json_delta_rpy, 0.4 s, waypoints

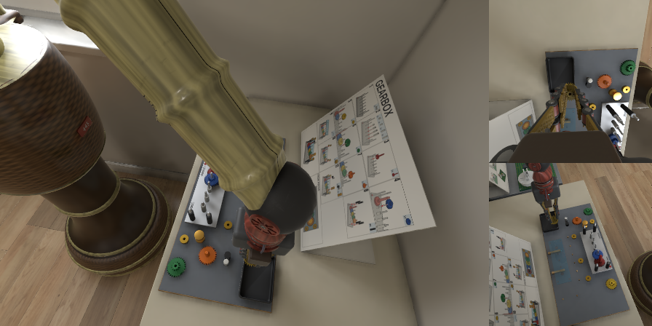R 701 -294 96, -2 1 -100, -100 7 2, 17. Base. Camera 661 -419 606, 0 57 -82, 99 8 6

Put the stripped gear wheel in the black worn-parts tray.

{"arm": {"position": {"x": 22.0, "y": -29.9, "z": -25.4}, "rotation": {"roll": -0.6, "pitch": -0.7, "yaw": 0.1}, "grip": 0.08}, "base": {"forward": 0.2, "left": -0.1, "turn_left": 0.0}}
